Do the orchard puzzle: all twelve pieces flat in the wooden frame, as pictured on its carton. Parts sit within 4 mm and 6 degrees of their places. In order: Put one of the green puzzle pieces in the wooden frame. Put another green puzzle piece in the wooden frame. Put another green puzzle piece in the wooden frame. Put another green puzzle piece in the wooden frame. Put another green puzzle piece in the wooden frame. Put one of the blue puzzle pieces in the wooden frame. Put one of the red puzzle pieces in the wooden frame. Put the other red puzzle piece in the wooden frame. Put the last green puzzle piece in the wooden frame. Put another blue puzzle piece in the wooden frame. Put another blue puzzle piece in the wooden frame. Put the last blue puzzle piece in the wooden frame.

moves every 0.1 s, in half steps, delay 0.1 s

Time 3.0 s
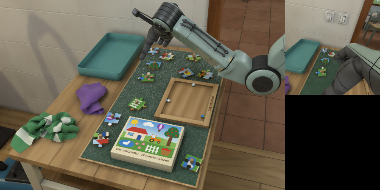C539 R496647503459589521545500589115t519487648i527625649m505626650r484626645e581640438

hold
Rm500498500
Ri497500500m500477498r500488501
Ri495500500m501448482r500451492
Ri494500499m502437455r502431465
Ri495500499m502456451r503443438
Rm502483467r504475447
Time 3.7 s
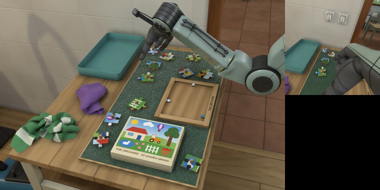C539 R496647503459589521545500589085t519487647i521622650m506561616r484561621e581640438

Rm501496487
Rm500499493r500500492
Ri500501500m500500494
R514508502500494500500t500503501i500498500m500500496
R536522506500484500500t500507501i500494500
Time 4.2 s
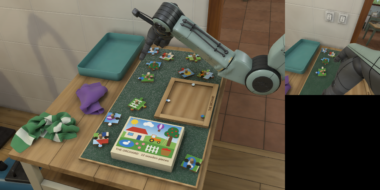C539 R496647503459589521544500590080t520487648i520620650m508553590r487548580e582640438

R552532512499472498500t500510501i500492500
R558534513499460498500t500510500i500491499
R559536515499452498500t500510500i500491500
R558536513499448498500t500510500i500490500
R558536513500446500500t500511500i500490500
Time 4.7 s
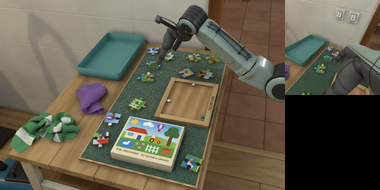C539 R510656505456590504511500599058t520502649i520606650m508553590r487548580e605649436

R555536513502444499500t500511500i500489500
R554534514502446499500t500511500i500490500
R554532514499446498500t500510500i500489500
R552534512500446497500t500510500i500489500
R550534512502448499500t500510500i500495500
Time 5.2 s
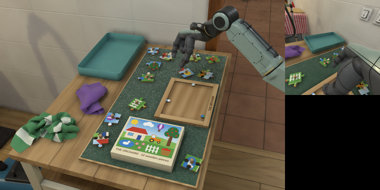C539 R526666508461591482459500591032t520519649i520588650m508552590r487548580e618652435

R551534510502452499500t500510500i500495500
R554534511502454499500t500500499i500496499
R555536513500460497500t501509498i502484497m500500498r500501498
R555536513499472498500t500501500i500498500m500500501r500501500
R545528508500484500500t500502501m500500501r500500501
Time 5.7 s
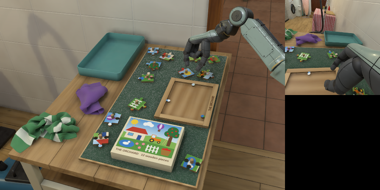C539 R541676511473591469425500566014t520531648i521575648m508552588r487549579e621651439

R524516503t500504500i500498500m500501500r500499500
Rt500499500i500502500m500500499r500499500
Rt499500500m500499500
Ri499504501m500500501r500500501
B501500498
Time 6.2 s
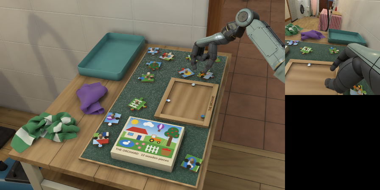C539 R546679511474591468422500563016t520531648i521579650m508552589r487548579e621651439

B502500488
R500500500500498500500 B505500474
R501500502 B508500461
B510500452
B511500448
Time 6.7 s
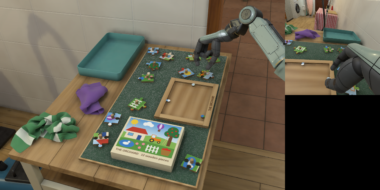C539 R553679522472591471427500569016t519531649i520581650m508553590r487548580e622651444

R501500502500502500500 B510500450
B509500457
R500498497500500500500 B507500467
B504500481
R498500499
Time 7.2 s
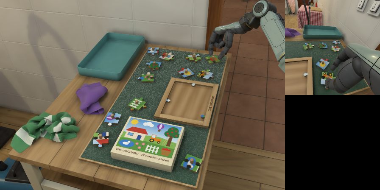C539 R569679538467591475440500580016t519531649i520581650m508553590r487548580e624651449

R497500497
hold
hold
hold
hold
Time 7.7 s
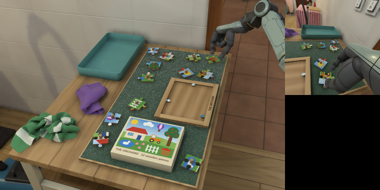C539 R569679538467591476440500580016t519531649i520581650m508553590r487548580e624651449

hold
hold
R505510522500510500500
R508522546500522500500
R510526559500534500500
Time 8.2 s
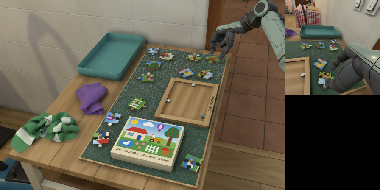C539 R570680542466591477445500583016t519531649i520581650m508553590r487548580e624651451

R512528560501546498500
R512530560501554498500
R510530559501560498500
R509530557503560497500
R510530556503558497500
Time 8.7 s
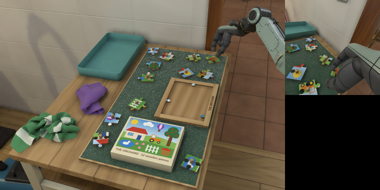C539 R572688559460591495489501599016t519531649i520581650m508553590r487548580e622651450

R509530555501552498500
R507532551501546498500
R506538539501536498500
R504542527501524498500
R503528515501514498500
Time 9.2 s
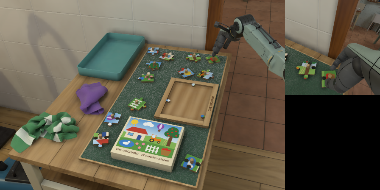C539 R574698573462592511530501596016t519531649i520581650m508553590r487548580e619650456

hold
hold
hold
R500510497t500502500i500498500
R501518498501500498500t500505500i501494500
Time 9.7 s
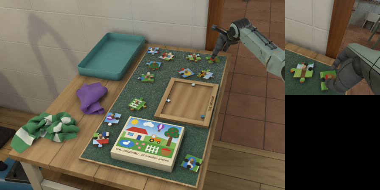C539 R575700574462592513533500594016t519532649i520581650m508553590r487548580e619650456

R500518500t500505500i501494500
R500514500t500505500i501494500
R500510500t500504500i500494500
Rt500504500i500494500
Rt500504500i501494500
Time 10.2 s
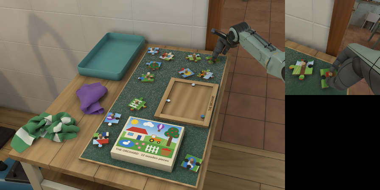C539 R575705574463592513533500594004t519539649i521571651m508553590r487548580e619650456

Rt500504500i501494500
Rt500501500i500497499
Rt501504499i501494498m500500498r500501498
Rt501509497i501492496m500499496r500500496
Rt501511496i502490496
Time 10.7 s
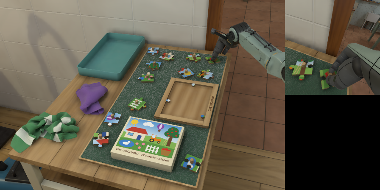C539 R575704574463592513533500594001t520540649i522567650m508553589r487549579e619650456

R500496500t501510497m500500496r500500496
R500474497500502500500t501510497m500500496r500500497
R498452490500506500500i501489497m500500496r500500497
R490446465500512500500m500500496r500500497
R478452436500518500500
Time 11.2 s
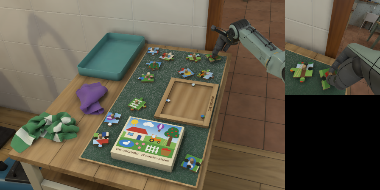C539 R574697572463592515537500593000t519542648i522567650m508552582r487548573e619650453

R470470412500524500500m500500496r500501497
R466488398500526500500
R465500394498524499500t503510497m500501497r500501497
R465502394497524500500
R463502392499526502500m500501498r500502498
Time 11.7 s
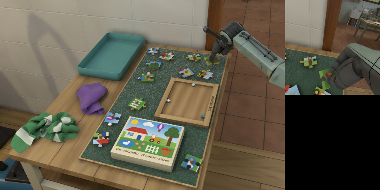C539 R566692547468592523557499582000t519541648i522567650m508553577r487550569e623653437

R463502392498524499500
R465502394498524499500
R467504401497524500500
R470516414497522500500
R476526432497518500500
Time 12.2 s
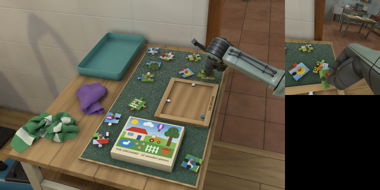C539 R557692519474592531575499566000t519541648i522567650m508554576r487551567e624653433

R487536460497514500500
R495542485497508500500
R498528496497504500500
Rt500505499i501495498
hold
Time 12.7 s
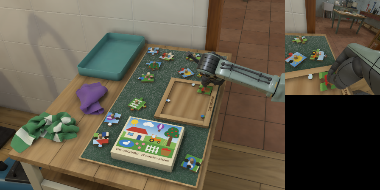C539 R555700511477592532581500559000t521546647i523561649m508554575r487551567e623653434

Rt499497502i500502502m500499514r500497512
Rt499500502i500501502
Rt499502501
Rt500499500i499505500r500500503
R500498500498498499500t500494500i499510500
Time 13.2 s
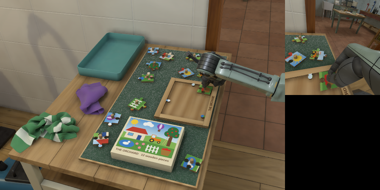C539 R555700511477592532581500559000t520546649i523563651m508553589r487548579e623653434

R500496500497496497500t500489500i498513500
R496496499497496497500t500489500i498512500
R493496499t500491500i499509500
Rt500495500
R497500500t500498500
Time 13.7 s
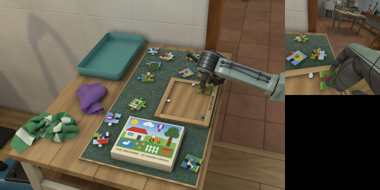C539 R554699511478593530580500561015t520532649i521579650m508553589r487548580e622653434

hold
hold
R500508500t500504500i500496500
R500518500t500506500i500493500
R500520500t500506500i500493500
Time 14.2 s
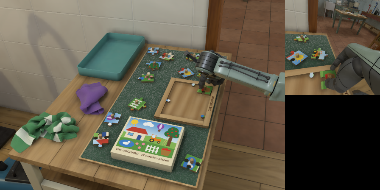C539 R554701511478593530580500561013t520533649i521579651m508553589r487548580e621653434

R502516501t500505500i501493500
R500508500t500505500i501493500
R500502500t500505500i501493500
Rt500505500i501493500
Rt500502499i501496499
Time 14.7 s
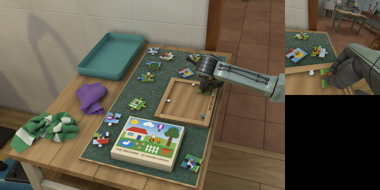C539 R554703511478593530580500561001t520541649i522569651m508553589r487548580e622653434

Rt500506498i501493497m500500498r500500498
Rt501510496i502490495m500499496r500500496
Rt501514496
Ri501492496m500500496r500500496
R500496500t502510497m500500496r500500497
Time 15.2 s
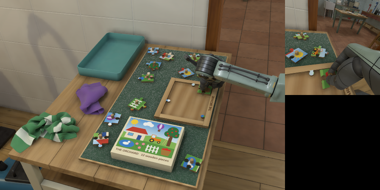C539 R554704511478593530580500561000t519542648i522567650m508552586r487548576e622653434

R500478500i501489496m500500496r500500497
R500458500m500500496r500501497
R504462501500502500500
R509480502500504500500m500500496r500501497
R507506504500504500500
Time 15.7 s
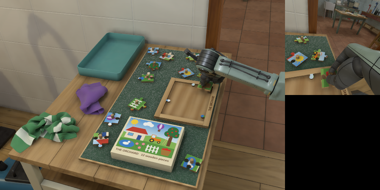C539 R555696511478593530580500560000t520542648i522568650m508553580r487549571e622653434

R503528503500504500500m500501497r500501497
R500524500
hold
Rm500501499r499501499
hold
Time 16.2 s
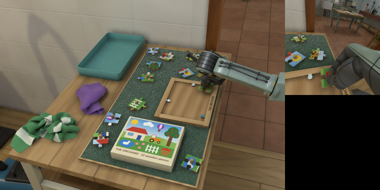C539 R555700512479593530581500558000t520542648i522568650m508554576r487551568e621653434

R500500500498498499500
R494500500497490495500
R492502501495482493500
R493504499494486495500
R498508499497494497500
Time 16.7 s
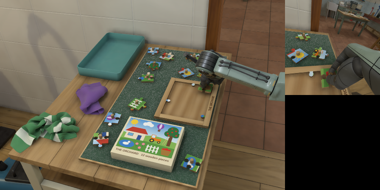C539 R554701511480595525576499565000t520542648i522568650m508554575r486551567e621653435

R500510500
R502512501
R502510501
R503508500
R503504500
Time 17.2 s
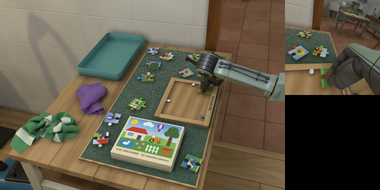C539 R554704512480595525575499566000t520542648i522568650m508554575r486551567e622653434

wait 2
R500500500t501507498i501491497
R500502500t500503499i500497499
R500500500t500499500i500501500
hold
R500498500t500499500i500501500
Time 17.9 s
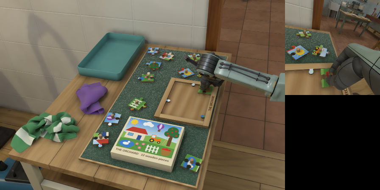C539 R554704512480595525575499566002t520540648i522569651m508554575r486551567e622653434

R499492502
R500472503t500497500i499502500
R501454511502498501500t500494500i499507499m500500502r500499503
R500454540502496501500t500491500i499511499m500496505r501498507
R497464571502494501500i499509500m500499505r501497508
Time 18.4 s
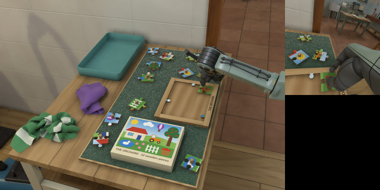C539 R554695516479594525574499567011t519534648i521576650m508553578r486550571e621653435

R496480594503494503500t500497500m500499509r500499507
R497494605505492504500r500500505
R497498608505492504500m500500506
R499498607505492504500r500500502
R499500607505492504500m499501503
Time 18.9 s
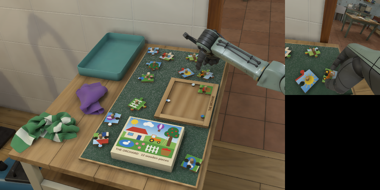C539 R553693544474593525569499572017t519531648i520581650m508552588r487549579e612651446

R497500608503492505500
R497500608505494504500
R497502605505494504500
R498508595505492504500
R500516584503494503500
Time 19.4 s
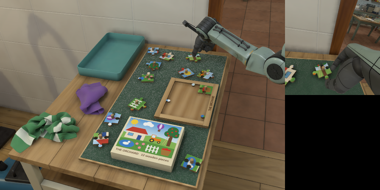C539 R553694573469592525564500577017t519531648i520581650m508553590r486549579e605645463

R498532558503496503500
R498542533
R500530513
R499508502502500501500
hold
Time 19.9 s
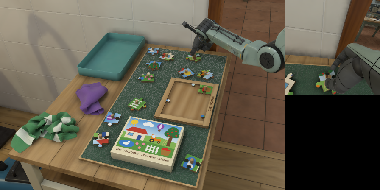C539 R552700582467591526562500578017t519531648i520581650m508553590r486549579e602642469

hold
R498510499t500501500i500498500
R498518499t500504500i500495500
R498518499i500494500
R498514499t500504500i500494500
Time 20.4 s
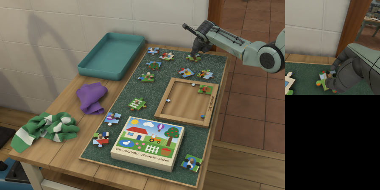C539 R552703581467591526562500578012t519534648i521577650m508553590r486549579e602642469

R500508500t500503500i501494500
Rt500503500i501494500
Rt500503500i501494500
Rt500503500i501494500
Rt500504500i501494500
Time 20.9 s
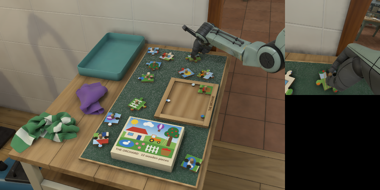C539 R552704581467591526562500578003t520539648i522568651m507553590r486549579e602642469

Rt500501500i500497500
Rt500503499i500496498m500500499
Rt500507498i501492497m501500496r500500497
Rt501510497i502490496
Rm500500496r500500496
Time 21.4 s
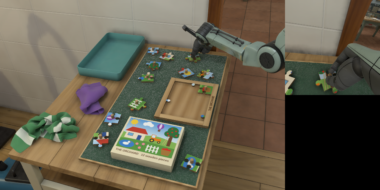C539 R552704581467591526562500578001t520539648i522566650m508553586r487549577e602642469

R500494500t501510497i502490496m500500496r500500497
R498472499500496500500i501490497m500500496r500500497
R498452493500488500500m500500496r500500497
R496446468500476500500
R491454440500466500500m500500496r500501497
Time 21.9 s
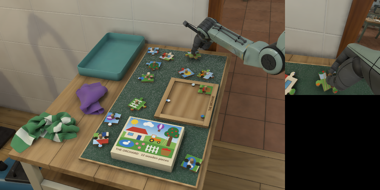C539 R551696578465591523554500584000t520540648i522566651m508553580r487549572e605645465

R485472416500460500500
R482490401500456500500m500500497r500501497
R482500395499452502500
R482502395499452502500m500501498r500501498
R482502395499452502500
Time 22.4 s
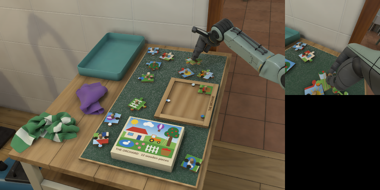C539 R547692551460591507516499599001t520540648i522566651m508553576r486550568e617651446

R480502394499452502500
R479502398499452502500
R481504402499452502500
R483512415499456502500
R486522430499462502500
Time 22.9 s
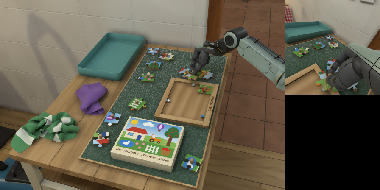C539 R542693524461591489472499596001t520540648i522566651m508554576r486551568e627653432

R491534458497470500500
R496540483497480500500
R498528499
R500512500499498502500
hold
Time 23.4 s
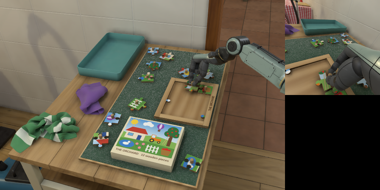C539 R541700518463591483457500590001t520540648i522566651m508554576r486551568e627653431

hold
hold
hold
R500500500503496503500
R501502498506492505500
R501506498
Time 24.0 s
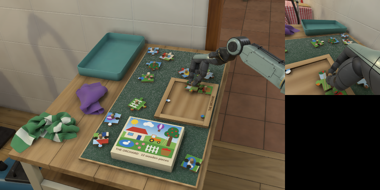C539 R541700518462591483455498589001t520540648i522566651m508554576r486551568e628653431

R500510500
R500510500
R502510501
R502508501
hold
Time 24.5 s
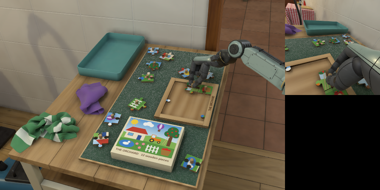C539 R541703518461591483454497589001t520540648i522566651m508554576r486551568e628653430

hold
R500502500t501508498i502491497r500501500
Rt500503499i500497499
Rt500499500i500501500r500499500
R500500500r500499500
R500498500t500499500i500501500
R500492500t500499500
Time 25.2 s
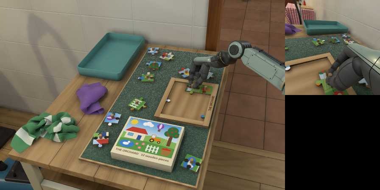C539 R541703518461591483454496589004t519538648i522567651m508554576r486551568e628653430

R499472502500504500500t500497500i499502500
R494454508500508500500t500494500i499507499m500500502r500499503
R475456529500516500500t500491500i498513499m500496505r500499506
R457470553497526500500m500500506r500498507
R446486567497534500500t500497500m500498506r500499507
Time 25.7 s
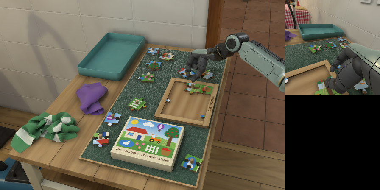C539 R536694524459590488466497594017t519529648i520579650m508552580r487549573e624653435

R441494573498536499500i500502500m500501508r500499505
R441498573500536500500t500502500r500500504
R441498573500536500500
R441500573500536500500t500502500m500500502
R441500573500538500500
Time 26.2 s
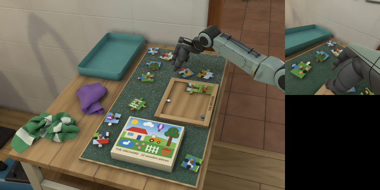C539 R519693545457590501500499600017t519531648i520581650m508552588r487548579e607649452

R441500573500538500500
R440500570500536500500
R448506561500532500500
R457512553500526500500
R468524541500520500500
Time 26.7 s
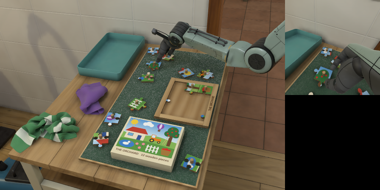C539 R504695564458590513531500595016t519531648i520581650m508552589r487548580e586637469

R478538529500514500500
R490536515500508500500
R497516503501504498500
hold
R501498498500500500500
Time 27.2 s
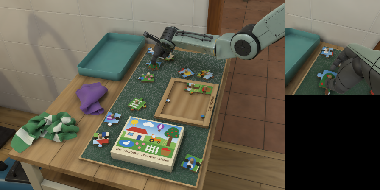C539 R501701568459590517538500593016t519531648i520581650m508552589r487548580e579630474

hold
Rt500499500i500501500
R500506500t500502500i500497500
R500514500t500503500i500496500
R500518500t500504500i500496500
